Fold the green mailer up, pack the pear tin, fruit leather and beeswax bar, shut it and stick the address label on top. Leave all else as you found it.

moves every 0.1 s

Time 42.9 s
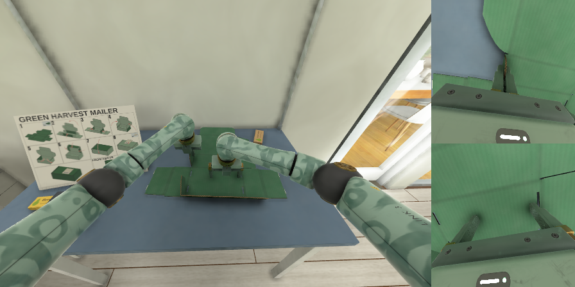C539 R515629358501598519600500499109e572567305 L475618384502594534600499496002e438571304 E500539

L498494494516500500500
L498494493516500500500
L498495493516500500500
L498495492515500500500
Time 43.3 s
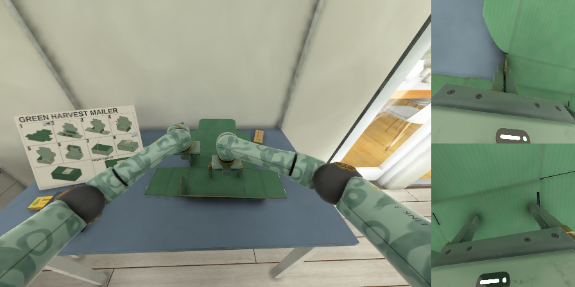C539 R515629358500598519600500500109e572567305 L474616381503583555600499496002e425579298 E500539

L499496494511500500500
hold
hold
hold
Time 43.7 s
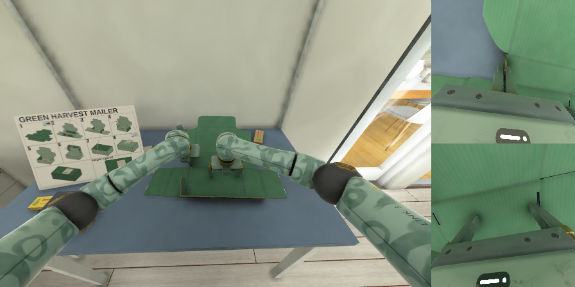C539 R515629358500598519600500500109e572567304 L474615380503580560600499496002e422581296 E500539

L500501496502501501500
L499503490506501500500
L499506485505500500500
L499510481
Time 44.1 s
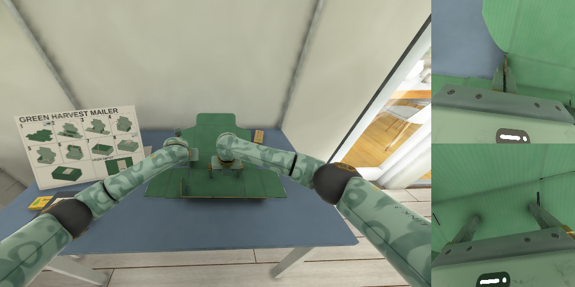C539 R515629357500598519600500501109e572567305 L474615377503574567600499496003e418584293 E500539

L500514480495501501505
L500516478491502502505
L500518478487501502500
L499518479486501501500
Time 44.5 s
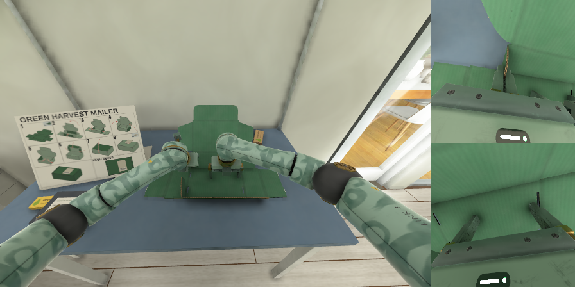C538 R515630358500598519600500501109e572567305 L474617369503578562600499496003e416586291 E500539

L499517481485501501500
L499516483487501501500
L499512488490500502500
hold
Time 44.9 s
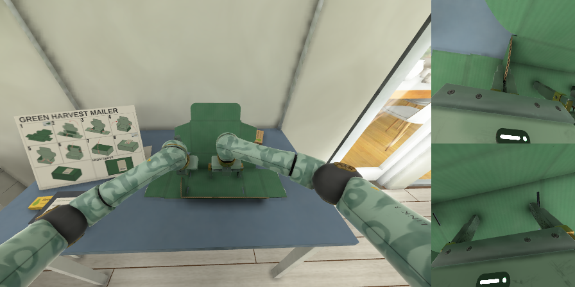C539 R515629357500598519600500501109e572567305 L473620364503585553600499496003e416586290 E500539

L500507497
hold
hold
R502491498498503500500 L500507498
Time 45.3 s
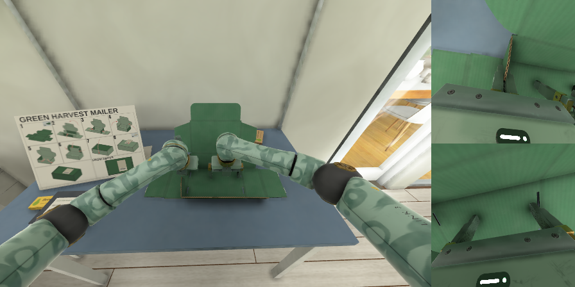C539 R515629357500598518600499501110e572567305 L473620364502585553600500496003e417586291 E500539

R502469495497504500494 L500508498
R502455485496504501500 L499510498
R503457472495502500463
R504462465494501500500 L499510498
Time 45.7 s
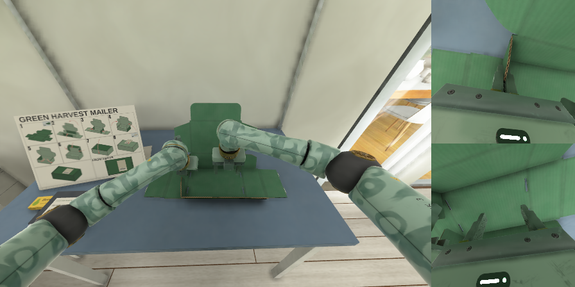C539 R516613349500599513600500497066e577560306 L473620364502585553600500496003e416586290 E500539

R503467462493500501460 L499510498
R501478454493500505462 L499511498
R497491447493500508474
R493502444493499510500 L500511499
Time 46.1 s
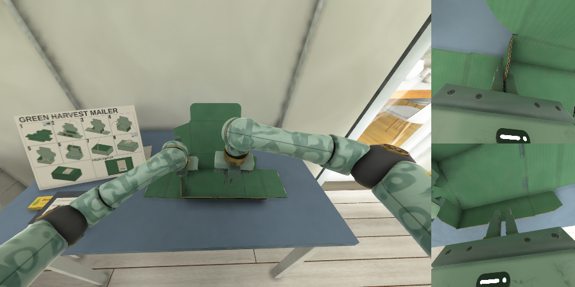C539 R515605329492600505600508497010e587554305 L473620363502585553600500496003e416586290 E500539

R489511449494499510489
R481524470496500508500 L499511499
R475533494497500504500
R481526511
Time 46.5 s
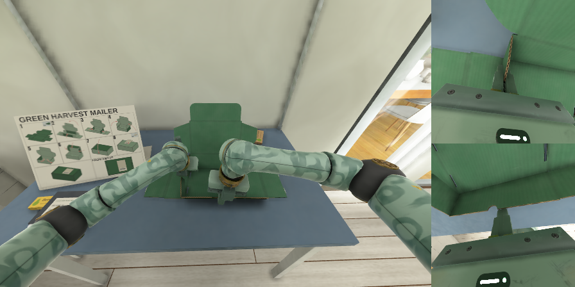C539 R507615319483599500598517497000e588563302 L473620363502585553600500496003e416587290 E500539

R492512519 L499512500
R499504523e493505500 L500511500497500500500
R500502523e494505501
R500502516e497502501
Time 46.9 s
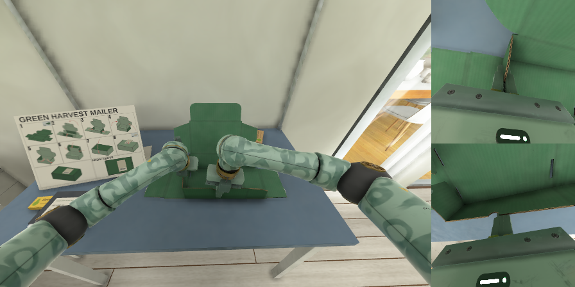C539 R507617327483599500598517497000e584565303 L473620363502585553600500496003e416587290 E500539

Re499500500 L500512500
L500511500
hold
R500501501
L499511500
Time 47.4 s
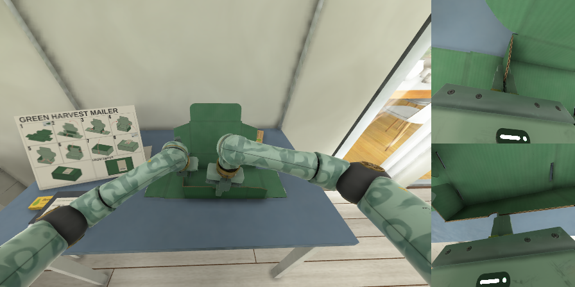C539 R507617328483599500598517497000e583565303 L473621363503585552600500495003e416587290 E500539

L499513498497500500507
L499517493495498501500
L499520491
L498518493495498501500
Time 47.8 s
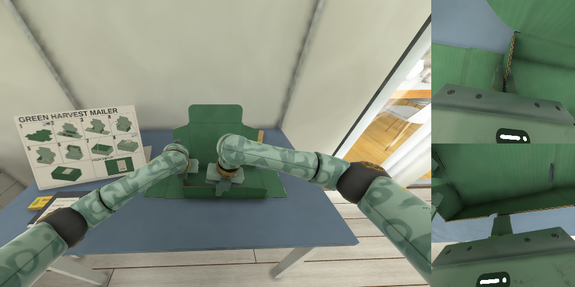C539 R507617328483599500598517497000e583565303 L473623361501586551600500497003e416588289 E500539

L498515497
L498512499
L499512500
L499512500
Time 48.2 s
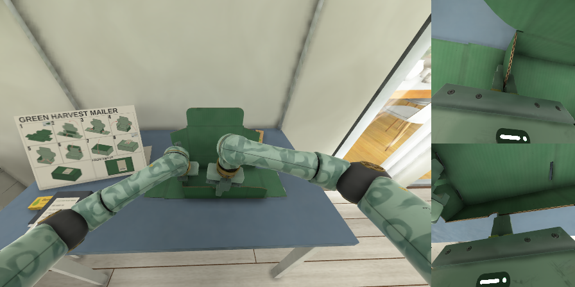C539 R507617328483599500598517497000e583565303 L473626360501587549600500498003e417588289 E500539

L499513500
hold
hold
hold
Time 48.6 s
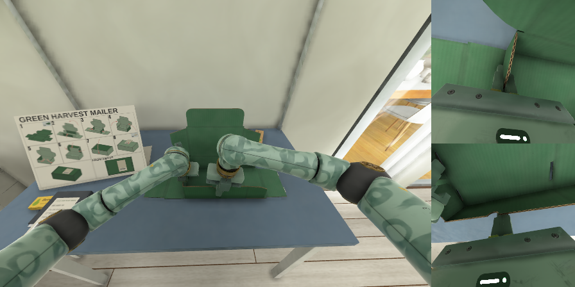C539 R507617328483599500598517497000e583565303 L473626360501588548600500498003e417589289 E500539

hold
R515505486 L499511501
R532509472500499500500
R542510472 L499512500
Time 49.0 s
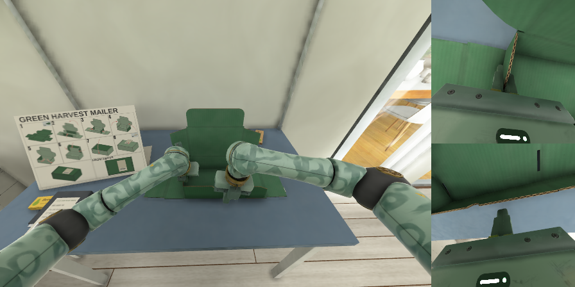C539 R513619323483599500598517498000e591566300 L473627360501588548600500497003e417589289 E500539

R542508481 L499512500
R542507488 L499513500
R543506493
R542506500 L499512500500499500500
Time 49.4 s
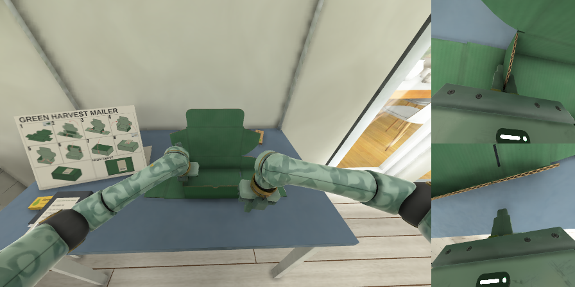C539 R533622316482598500598518498000e607567291 L473627360501588548600500497003e417589289 E500539

R539505508
R532505520
R525504532
R516502540
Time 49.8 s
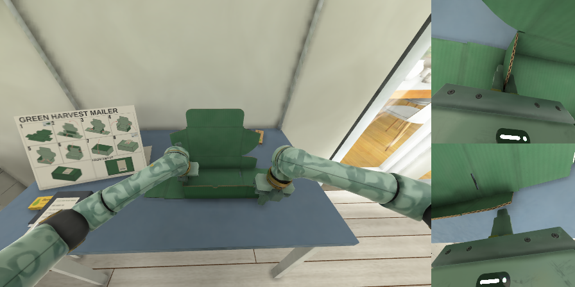C539 R545623323483598500598517498000e615565285 L473627360501588548600500497003e417589289 E500539

R507500543e486503512
R494500541
R481500538
R469500530
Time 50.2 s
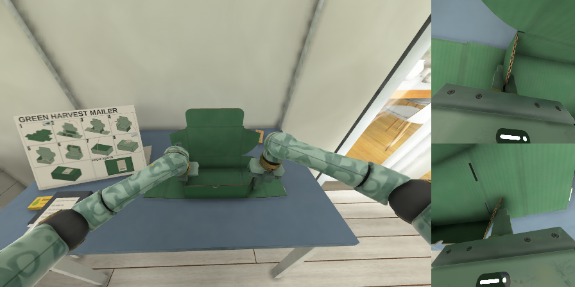C539 R542623341483598499598517498000e606566292 L473627360501588548600500498003e417589289 E500539

R462500519
R459500505
R459500493
R465500482
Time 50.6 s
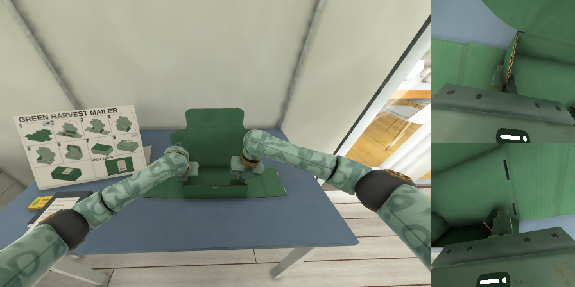C539 R528623343483599499599517498000e593567299 L473627360501588547600500498003e417589289 E500539

R476500479
R498499497
R519497518
R534494522
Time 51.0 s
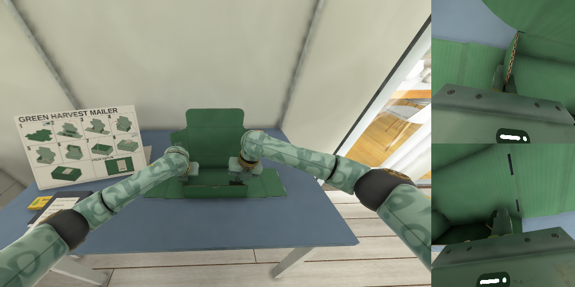C539 R527622342483599500598517498000e593566299 L473627360501588547600500498003e417589289 E500539

R540492514500500501500
R542492506503499504500
R540495504507498508500
R534502511513497514500
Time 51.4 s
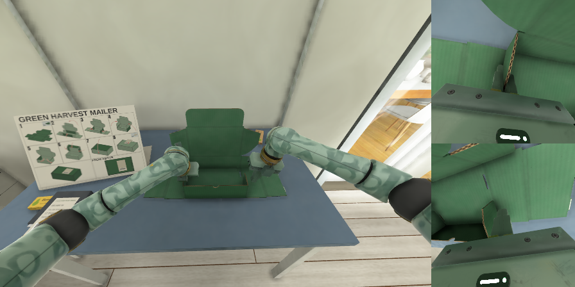C539 R544619345474596507597525501000e606565292 L473627360501588547600500498003e417589289 E500539

R529507521518496520500
R527509526521495522500
R526509528521496522500
R521507533517497517500
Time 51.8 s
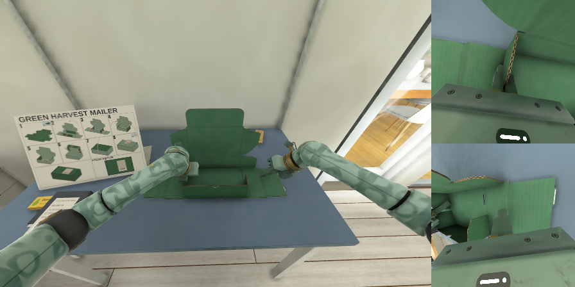C539 R556623355447579529585550518000e617574277 L473627360501588547600500498003e417589289 E500539

R514506540512498511500
R505505545506499506500
R497504544
R483502531
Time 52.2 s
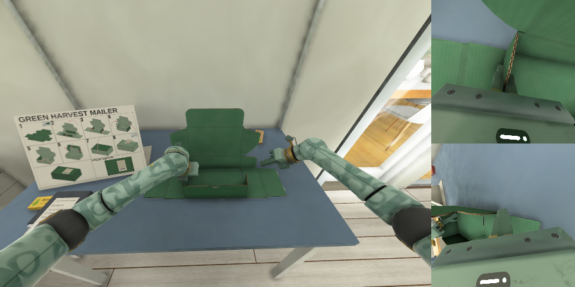C539 R558624371440572534580555524000e609578283 L473627360501588547600500498003e417589288 E500539

R472501513
R474501488500501498500
R481501468500502495500
R481500462498505489500
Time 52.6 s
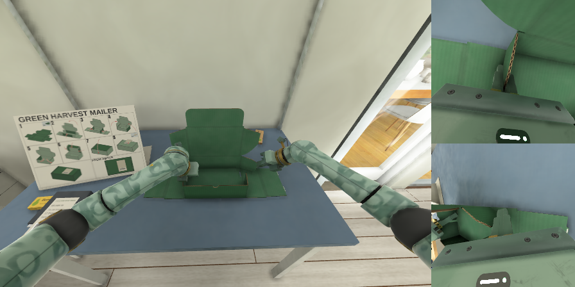C539 R548625366445576536584550522000e608578283 L473627360501588547600500498003e417589289 E500539

R474499466496508484500
R467497476495509479500
R464495486495509478500
R461494498500508481500
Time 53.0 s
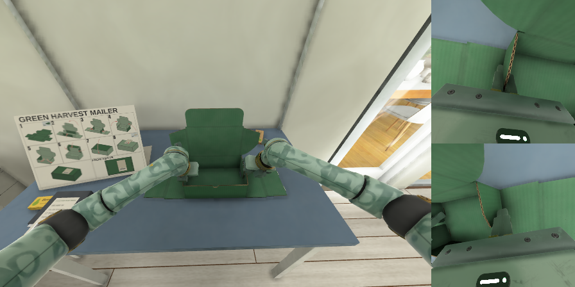C539 R535623357474589536596525508000e605574288 L473627360501588547600500497003e417589288 E500539

R460496508505506486500
R465498520507503493500
R474499525507501498500
R495499507501500499500
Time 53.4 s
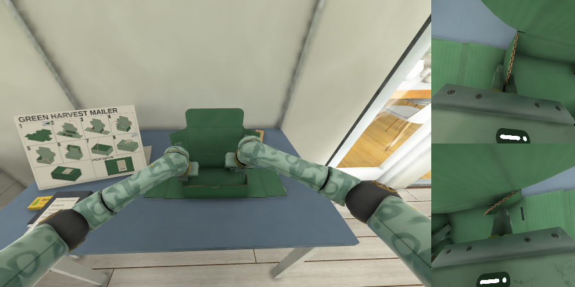C539 R523622364484588545599516506000e590574297 L473627360501588547600500498003e417589288 E500539

R516498483494500500500
R532495479489500500500
R539493488486500500500
R541493499484500498500
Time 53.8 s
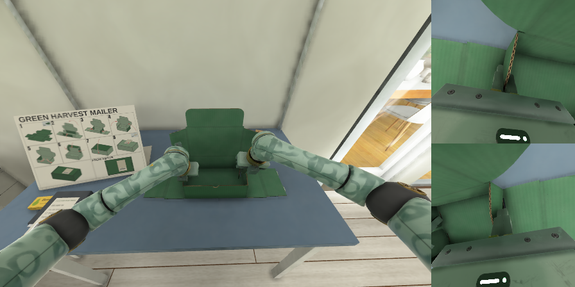C539 R536620357484594531599516503000e599571294 L473627360501588547600500498003e417589289 E500539

R544495503483501495510
R548499498484501494508
R552502490485501494537
R553506485487501495500
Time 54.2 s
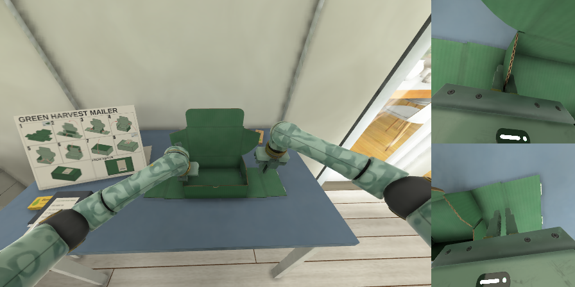C539 R556620354491599510600509499027e604565293 L473627360501588547600500498003e417589289 E500539

R549510485488500495540
R533519490491500496533
R516524496495500498500
R505517499
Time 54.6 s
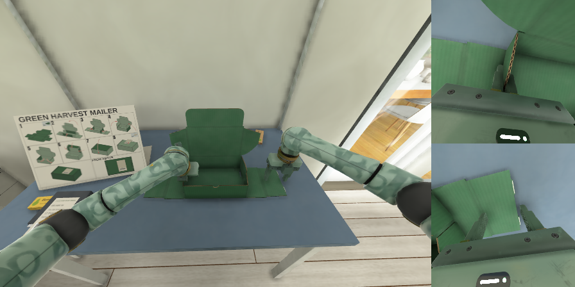C539 R568627350495600499600505498070e609566290 L473627360501588547600500498003e417589288 E500539

hold
R500501501
hold
hold
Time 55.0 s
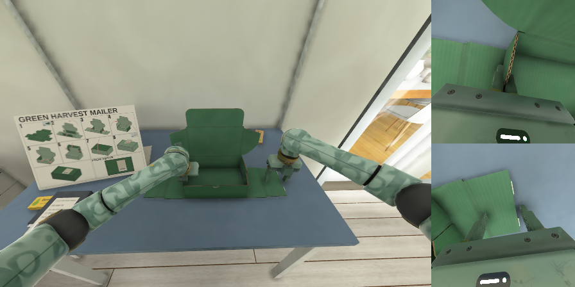C539 R569628350495600500600505498070e609567290 L473627360501588547600500498003e417589289 E500539

R500503504500499499500
R500506507500498499500 L499512500
R500507506 L499513500
R499506503
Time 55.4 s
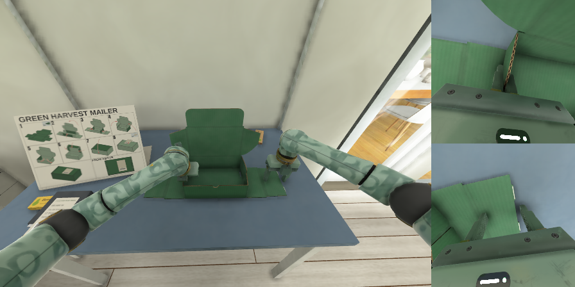C539 R569630352496600499600504500070e607567291 L473627360501588547600500498003e417589289 E500539

L500514500
hold
hold
R496501501500500502500
R492500501
